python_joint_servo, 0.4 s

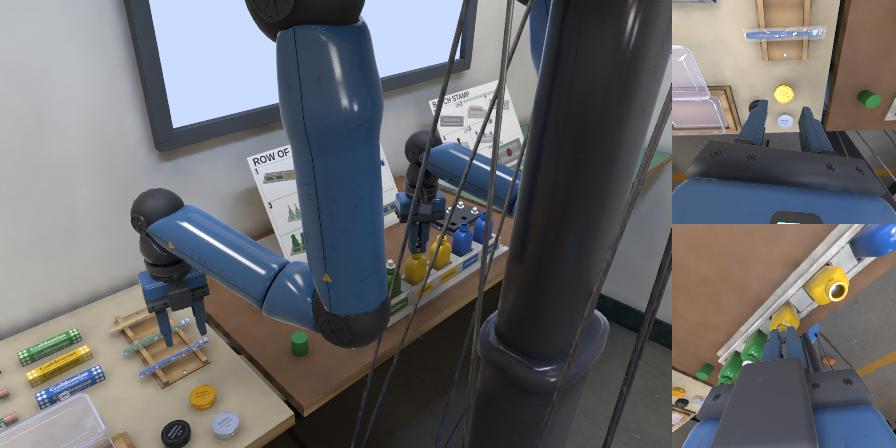R joints -4 -28 127 0 -99 38, 263 -202 130, 0 0 -100, -55 -83 0, 11. L joints 20 -13 120 0 -107 147, 332 309 149, 1 0 -100, -22 -97 0, 45. Torso joints 832. Base. Camera -326 531 710, 66 -57 -49, -66 -75 -2
right.servo_j([-0.072, -0.482, 2.215, -0.001, -1.730, 0.658])
right.gripper.move(0.011)
left.servo_j([0.350, -0.226, 2.094, 0.000, -1.863, 2.566])
left.gripper.move(0.045)
torso.move(0.832)
base.move(0.000, 0.000, 0.000)

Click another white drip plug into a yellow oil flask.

right.servo_j([-0.068, -0.478, 2.196, 0.004, -1.725, 0.654])
right.gripper.move(0.000)
left.servo_j([0.346, -0.222, 2.096, -0.001, -1.871, 2.570])
torso.move(0.830)
